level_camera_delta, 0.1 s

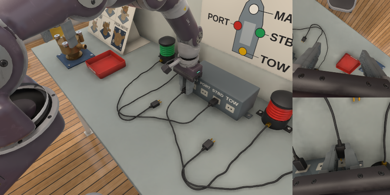R 101 533 583, -1 100 0, -62 0 79, 21. L -286 271 554, 0 100 0, -89 0 46, 94. Base. Camera 1459, -7 69 72, 100 10 0

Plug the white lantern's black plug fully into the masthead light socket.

R501500501500500500479 L500500500 B500500500
